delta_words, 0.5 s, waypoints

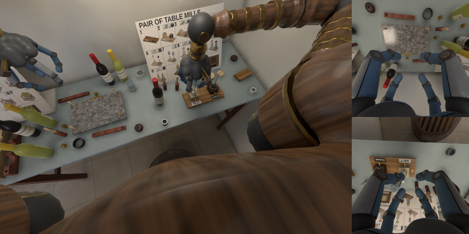R 88 548 414, 4 100 3, -92 2 39, 48, tips 0 -34 179, 34 0 179, 0 34 179, -34 0 179. L -522 434 357, 0 100 1, -42 1 -91, 76, tips 0 48 179, 48 0 179, 0 -48 179, -48 0 179. Base. Camera 1623, 0 92 38, 100 0 0

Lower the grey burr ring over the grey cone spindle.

R left 129 down 98 near 111 tipnear 1 tipleft 1 open 1t500500500i500500500m500500500r500500500 L left 1 down 1 near 1 open 1t500500500i500500500m500500500r500500500 B500500500
